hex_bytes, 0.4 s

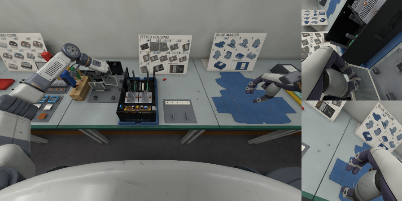R 430 336 267, 1 100 1, 9 -1 100, 33, tips 15 23 124, 24 71 126, 7 71 125, -10 40 66, -21 39 59. L -284 461 519, 1 96 29, -100 1 0, 0, tips 15 -35 125, 17 -52 126, 6 -44 66, -10 -41 59, -22 -40 54. Base. Head 0 54. Camera 614, 0 81 58, 100 0 0

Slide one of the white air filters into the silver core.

800800800800800800A7980080080080080080080080080080080080080080080075E6FE44D86C81595DFEE800800800800800800800800800800800800800800800800800800800800
